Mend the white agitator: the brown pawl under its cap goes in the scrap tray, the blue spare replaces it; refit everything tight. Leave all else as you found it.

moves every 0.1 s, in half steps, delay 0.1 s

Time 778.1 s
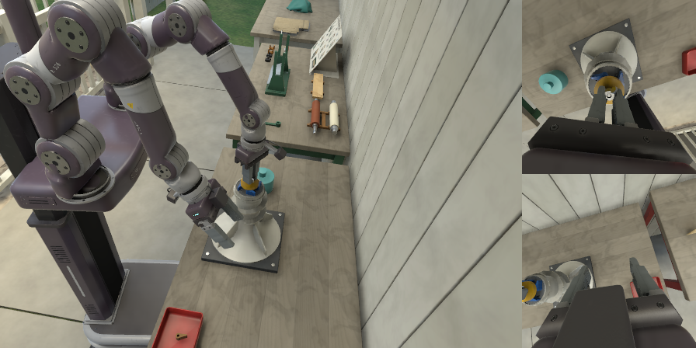C542 R500660375560579487478500402073e439550388 L508676438500600500435500424016e466569460

hold
L498498501
hold
hold
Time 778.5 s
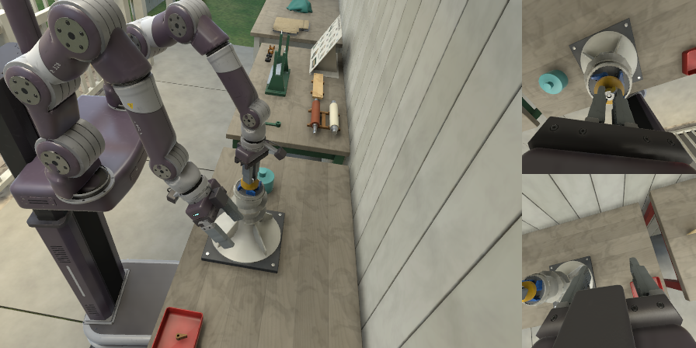C542 R500660375560579487478500402073e439550388 L508676438499600500435500424016e466569460

hold
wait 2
L498500501500550500500
L499500503500600500500
L499500503500620500500
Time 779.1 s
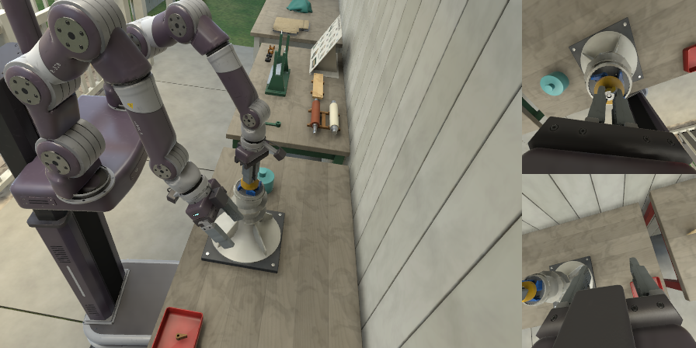C542 R500660375560579487478500402073e439550388 L508676438500600500419500441016e466569460

L499500503500624500500
L499500503500626500500
L501500502500624500500
L501500502500624500500
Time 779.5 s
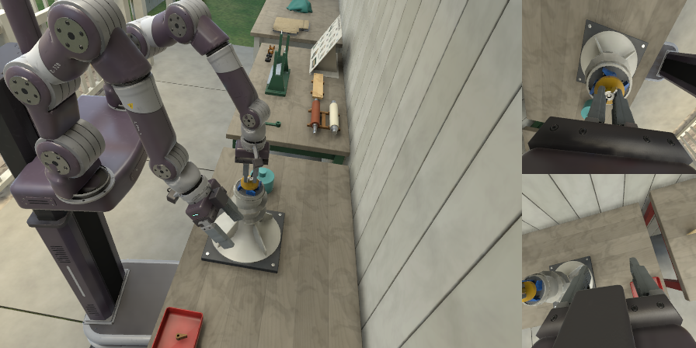C542 R500660375560579487478500402073e439550388 L508676438500600500403500526016e466569460

L500500500500624500500
L500500500500624500500
L500500500500626500500
L500500500500624500500
